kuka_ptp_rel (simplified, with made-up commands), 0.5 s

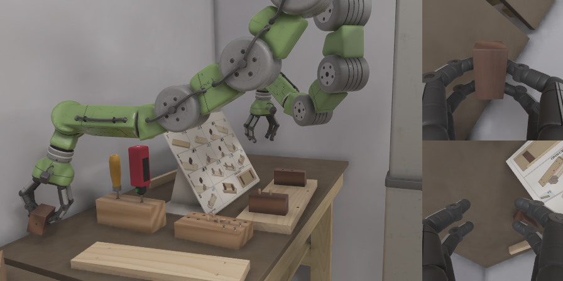R joints 40 -3 42 80 122 145 32, 421 -484 160, 11 -9 -99, 64 77 0, 58, tips 18 -37 147, 18 37 147, -18 37 147, -18 -37 146. L joints 5 35 14 42 146 84 2, 714 294 81, 32 18 -93, 80 47 37, 31, tips 18 19 142, 18 -27 145, -18 -28 145, -18 19 142. Torso joints 781. Base. Camera -112 932 420, 46 -87 -17, -89 -46 -4

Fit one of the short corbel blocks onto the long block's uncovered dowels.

R: PTP_REL {A1 0.12, A2 -0.68, A3 0.75, A4 -0.92, A5 1.44, A6 -1.81, A7 1.30}
R: GRIP(57.5)
L: PTP_REL {A1 0.03, A2 0.21, A3 -1.20, A4 0.63, A5 0.18, A6 -0.49, A7 0.21}
L: GRIP(15.7)
L: SET_thumb({thumb_x 0.8, thumb_y 0.0, thumb_z 0.9})
L: SET_index({index_x 0.0, index_y 0.5, index_z -2.0})
L: SET_middle({middle_x 0.0, middle_y -0.4, middle_z -1.1})
SET_torso({t1 13.2})
